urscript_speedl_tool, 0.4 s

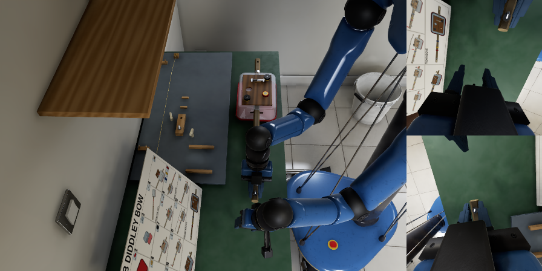R 93 1061 541, -3 95 -31, -99 1 11, 20. L 52 1034 418, -32 92 25, 94 34 -5, 44. Base. Camera 1142, -6 80 59, 100 8 0

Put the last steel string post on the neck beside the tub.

speedl(in_tool([0.008, 0.007, -0.049, 0.00, 0.00, 0.00]), a=5) # right
rq_move(201) # right
speedl(in_tool([0.000, 0.000, 0.000, 0.00, 0.00, 0.00]), a=5) # left
rq_move(136) # left
set_base([0.000, 0.000, 0.000])
